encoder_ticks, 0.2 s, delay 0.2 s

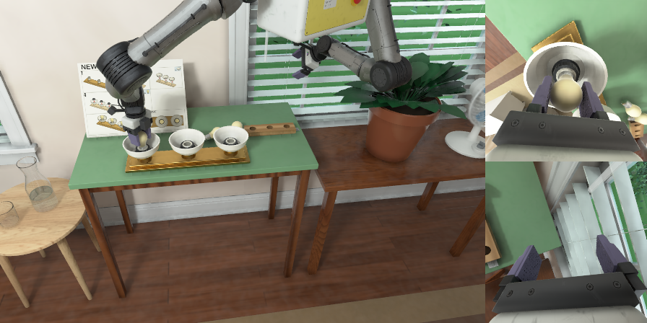R joints -40 -3 13 131 32 -49 99, 268 -258 230, 72 19 -67, 64 -56 53, 94. L joints 12 64 -55 90 57 -54 -132, 332 466 117, 0 0 -100, 35 -93 0, 46. Torso joints 620. Base. Camera -715 850 874, 60 -50 -63, -63 -78 2
1598,2013,2193,3533,2408,1486,3175,94,2182,2773,1428,3077,2700,1438,544,46,620,0,0,2048

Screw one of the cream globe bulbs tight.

1597,2013,2193,3534,2408,1486,3175,94,2228,2784,1360,3076,2712,1459,144,57,620,0,0,2048
